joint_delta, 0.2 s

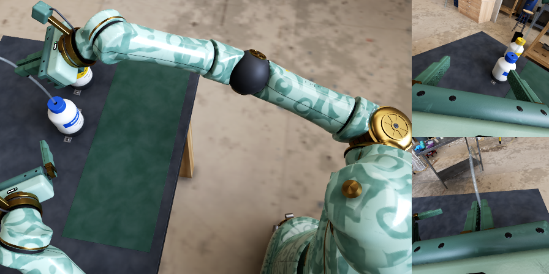R joints 118 7 -53 41 72 -65 -153, 860 -80 1117, 85 33 -41, 36 -93 1, 5. L joints 99 13 -39 52 -124 60 -40, 844 72 1008, 68 -65 -34, -69 -72 -1, 110. Torso joints 131. Camera 396 171 1689, 13 -38 -92, -94 -34 1

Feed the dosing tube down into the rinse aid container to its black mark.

R498502500503499501500496
